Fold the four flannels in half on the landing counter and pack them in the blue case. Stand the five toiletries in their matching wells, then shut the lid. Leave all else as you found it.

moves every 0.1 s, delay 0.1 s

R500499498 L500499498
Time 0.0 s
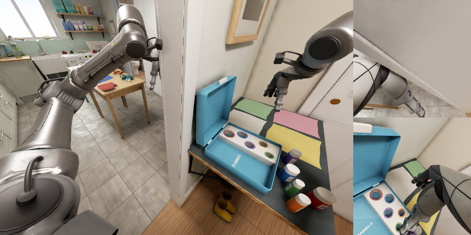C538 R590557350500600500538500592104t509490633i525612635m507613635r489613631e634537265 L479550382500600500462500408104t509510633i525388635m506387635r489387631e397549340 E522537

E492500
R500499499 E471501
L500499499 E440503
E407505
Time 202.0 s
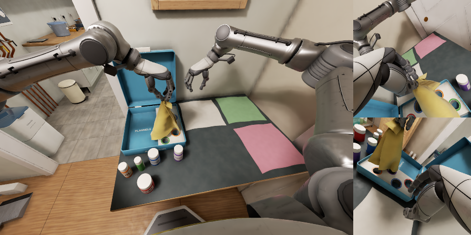C547 R525586384500600500401500484040t514523634i525578635m506579635r489579632e606535327 L487569340513599502402513483000t518454632i525438635m506440635r489443631e377540299 E488546

R526499503 L530499503t501486494
R526499503 L530499502t501486494
R525499503 L530500502t501486494
R525499502 L531501502t501486494
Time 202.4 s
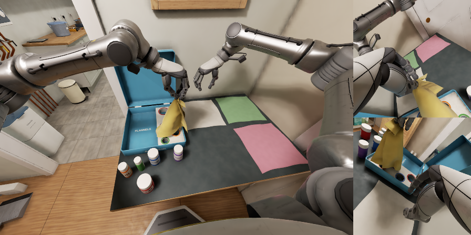C547 R537586386500600500401500484040t514523634i525578635m506579635r489579632e611535323 L500569342513599502402513483000t518454632i525438635m506440635r489443631e387539306 E488546

R524499502 L531500502t501486494
R522498502e504499496 L530500502t501486494
R519499501e503499497 L529501500t501486494
R517499500e502499498 L528501500t501486494
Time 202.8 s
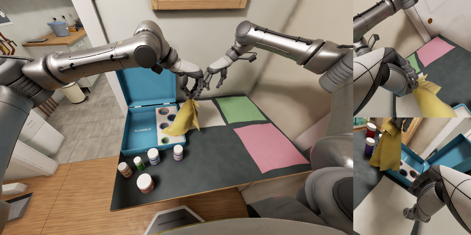C547 R547586388500600500401499484040t514523634i525578635m506579635r489579632e614536320 L514569344513599502402513483000t518454632i525438635m506440635r489443631e399539312 E488546

R516499500 L527502499t501486494
R514499499 L528505496500500501500t501486494
R513500497 L529508493t501486494
R513500496 L529511489500500501500t501486494
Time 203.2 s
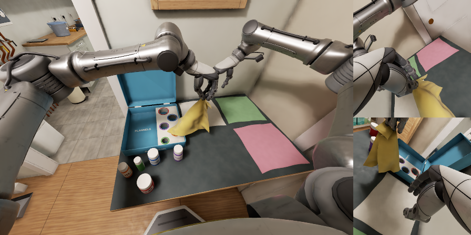C547 R554586388500600500401500484040t514523634i525578635m506579635r489579632e617535318 L527571343512599502402512483000t518454632i525438635m506440635r489443631e410538317 E488546

R511500495 L527514487500500502500t501486494e525502506
R508501493 L522515485501500502500t501486494e520500504
R506502492 L516516483501500502500t501486494e515504503
R505502491 L511517481500500502500t501486494
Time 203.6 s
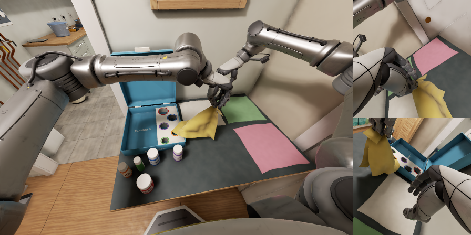C547 R559587386500600500401500484040t514523634i525578635m506579635r489579632e619535315 L538578338508600502402509483000t518454632i525438635m506440635r489443631e421538319 E488546

R503503490 L509519480t501486494
R503504488 L507521479500500502500t501486494
R503505487 L507522478499500502500t501486494i498511496
R503505486 L506523478499500502500t501486494
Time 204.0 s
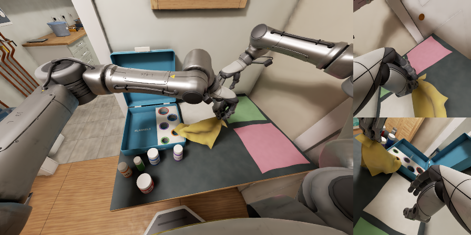C547 R561589382500600500401500484040t514523634i525578635m506579635r489579632e622535312 L542587330505600501402505483000t518454632i525438635m506440635r489443631e425542320 E488546

R502505486 L504523478500500502500t501486494
R501505486 L503523479t501486494
R501505486 L503522479500500501500t501486494
R502506485 L502522479t501486494
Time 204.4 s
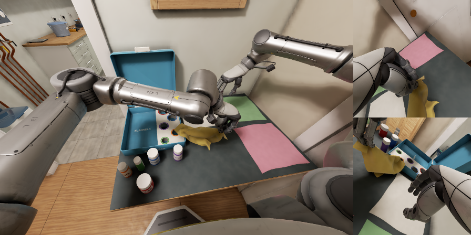C547 R562592376500600500401500484040t514523634i525578635m506579635r489579632e626535308 L544597321503600501402503483000t518454632i525438635m506440635r489443631e428548321 E488546

R501506484 L502523479500500501500t501486494
R501506484 L503523480500500501500t501486494
R502506484e505498493 L503523480500500501500t501486494
R502507484e505496492 L503523479500500501500t501486494
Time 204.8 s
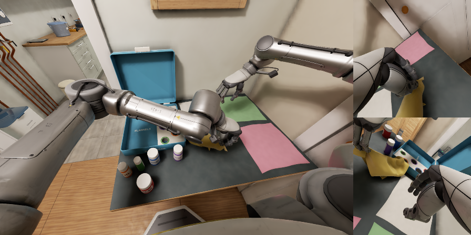C547 R563595370500600500401500484040t514523634i525578635m506579635r489579632e629534303 L545608312501600501402501483000t518454632i525438635m506440635r489443631e431556321 E488546

R502506484 L502523479t501486494
R502507483 L502522479t501486494
R502507482 L503521478t501486494
R502507482 L503519479t501486494
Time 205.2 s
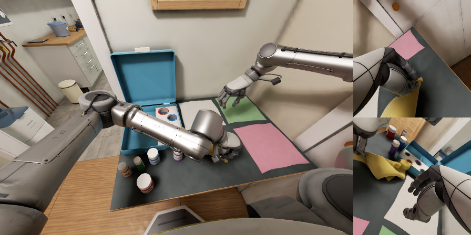C547 R564599363500600500401500484040t514523634i525578635m506579635r489579632e632533298 L547618304500600501402501483000t518454632i525438635m506440635r489443631e435566320 E488546

R502506484 L502517481t501486494
R501505488 L501513485t501486494
R500503491 L501509489t501486494
R500501494 L500505494t501486494
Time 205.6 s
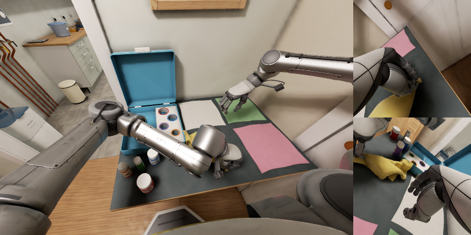C547 R565602358500600500401500484040t514523634i525578635m506579635r489579632e635532294 L548625297500600501402501483000t518454632i525438635m506440635r489443631e437574318 E488546

Lt501486494
Lt501486494
Lt501486494
Lt501486494
Lt501486494
Lt501486494
R498499498 L498499499t501486494
Lt501486494
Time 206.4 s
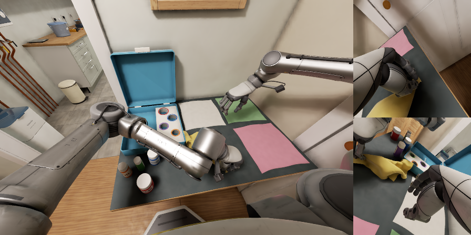C547 R565602357500600500401500484040t514523634i525578635m506579635r489579632e635532293 L548626296500600501402501483000t518454632i525438635m506440635r489443631e438576318 E488546

R498499499 Lt501486494
Lt501486494
Lt501486494
L499498499t501486494
L499494500t501486494
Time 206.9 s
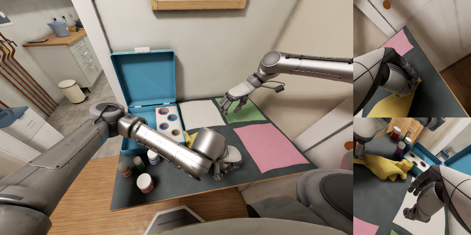C547 R565602357500600500401500484040t514523634i525578635m506579635r489579632e635532293 L548626296500600501402501483000t518454632i525438635m506440635r489443631e438576318 E488546

L498489503t501486494
L497483505t501486494
L497478507500501499500t501486494
L496474509t501486494
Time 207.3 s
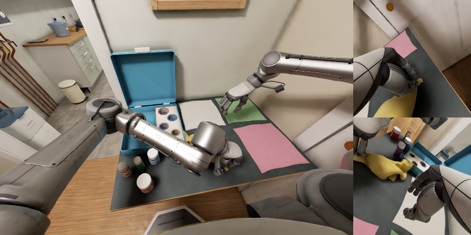C547 R565602357500600500401500484040t514523634i525578635m506579635r489579632e635532293 L547621298501600501401501483000t518454632i525438635m506440635r489443631e437572319 E488546

L495470510500500499500t501486494e491473505
L495470510t501486494
L495470511500500499500t501486494
L495471511500500498500t501486494
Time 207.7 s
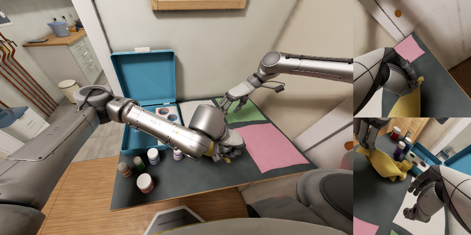C547 R565602357500600500401500484040t514523634i525578635m506579635r489579632e635532293 L545608303502600501401502483000t518454632i525438635m506440635r489443631e433561321 E488546

L494471511t501486494
L493471511500500499500t501486494
L493471512500500499500t501486494
L493472511500500498500t501486494
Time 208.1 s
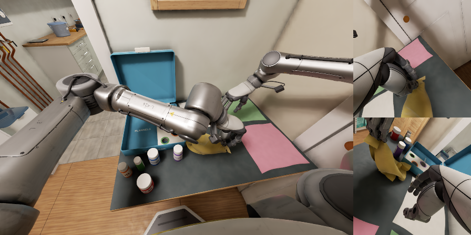C547 R565602357500600500401500484040t514523634i525578635m506579635r489579632e635532293 L543596308504600501401504483000t518454632i525438635m506440635r489443631e429552321 E488546

L493471511t501486494
L492472512500500498500t501486495
L491472512501500498500t501486495
L490472513501500498500t501486494
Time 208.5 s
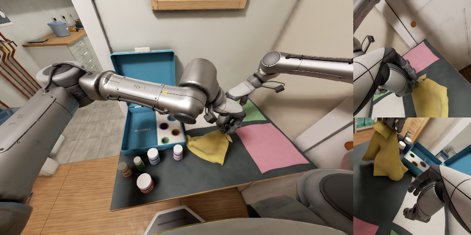C547 R565602357500600500401500484040t514523634i525578635m506579635r489579632e635532293 L540584314507600501402507484000t518454632i525438635m506440635r489443631e424544321 E488546

L490472513500500498500t501486494i498512496r500501500
L489473512500500498500t501486494
L489473511501500498500t501486494m500506498
L489472512501500498500t501485494
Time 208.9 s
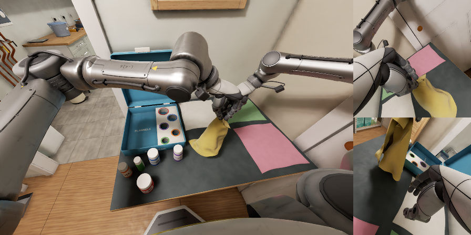C547 R565602357500600500401500484040t514523634i525578635m506579635r489579632e635532293 L536572320510599501402510484000t518454632i524438635m506440635r489444631e419537319 E488546

L490472512500500498500t501485494i499513495
L490472511500500498500t501485494m500506497r500501500
L490472511501500498500t501485494
L490472511501500498500t501484494
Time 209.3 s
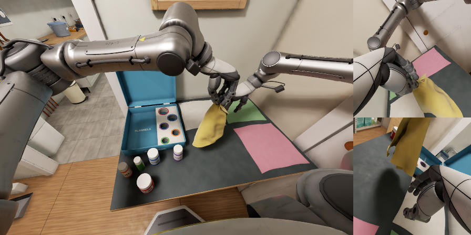C547 R565602357500600500401500484040t514523634i525578635m506579635r489579632e635532293 L532560326514599502402514484000t518454633i526439635m507440635r489444631e414532317 E488546

L491473510t501484494
L492475508500500499500t501484494i497512496e496488496
L493478506t501484493m499506497
L494484505500500499500t501484493m499507497r500501500
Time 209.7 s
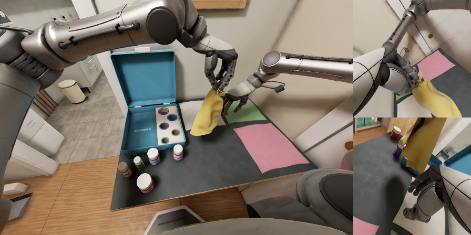C547 R565602356500600500401500484040t514523634i525578635m506579635r489579632e635532293 L529548331516599502403516484000t518453633i526440635m507441635r489445631e412526315 E488546

L496489503t501484493
Lt501484493
Lt501484493i497512495
L499499498t501486494i498509496
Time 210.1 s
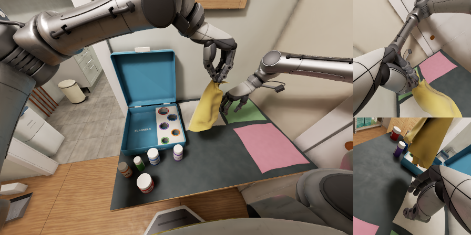C547 R565602357500600500401500484040t514523634i525578635m506579635r489579632e635532293 L528545332516599502403516484000t518451632i525442635m506441635r489446631e411524315 E488546

Lt501486494
Lt501486494
Lt501486494
Lt501486494
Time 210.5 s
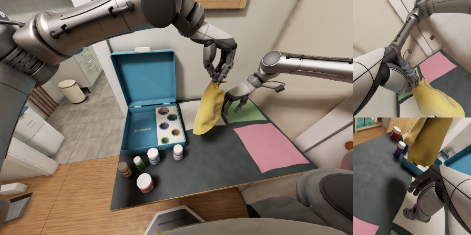C547 R565602356500600500401500484040t514523634i525578635m506579635r489579632e635532293 L527544332516599502403516484000t518451632i525443634m506441635r489446631e411524315 E488546

Lt501486494
Lt501486494
Lt501486494
Lt501486494
